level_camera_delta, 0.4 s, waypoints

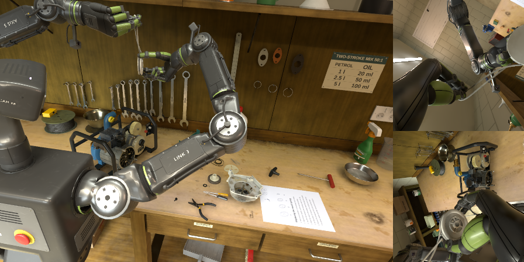R -166 220 805, -99 1 -11, -5 83 56, 61, tips 14 6 124, 24 82 125, 6 82 125, -10 43 56, -22 41 51. L -167 79 749, 83 -18 53, -56 -33 76, 0, tips 15 -42 126, 24 -50 126, 6 -48 125, -10 -42 57, -22 -41 52. Camera 770, 3 50 86, 100 -7 0

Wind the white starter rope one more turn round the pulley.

R500500501500500500485t501522498i499491499m500489498r500499500l500500500 L496535462539500505500t501487496i498507498m500503498r500500500l501500501
